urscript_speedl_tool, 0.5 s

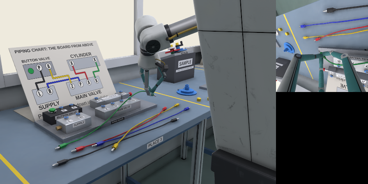R 57 303 1001, 9 88 46, -98 17 -13, 0, tips 0 -2 194, 9 2 198, -9 2 198. Base. Camera 1187, 0 29 96, 100 -1 0

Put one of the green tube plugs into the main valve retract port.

speedl(in_tool([-0.015, 0.026, -0.024, -0.30, 0.01, 0.66]), a=5)
rq_move(228)
set_thumb([0.000, 0.000, 0.000])
set_index([0.000, 0.000, 0.000])
set_middle([0.000, 0.000, 0.000])
set_base([0.000, 0.000, 0.000])
